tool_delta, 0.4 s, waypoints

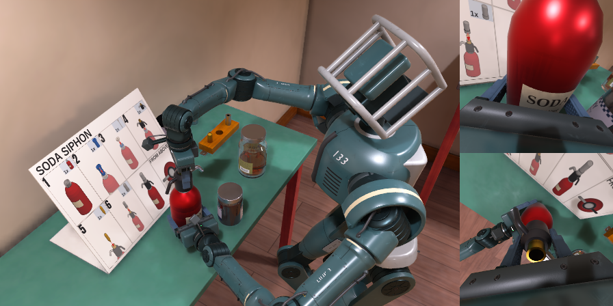R -131 868 874, 0 100 0, -34 0 94, 52. L -137 1035 883, -48 17 86, 87 0 49, 93. Base. Camera 1914, 0 66 75, 100 0 0

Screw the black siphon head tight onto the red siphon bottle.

R500500501500500597488 L500500501500500500483 B500500500
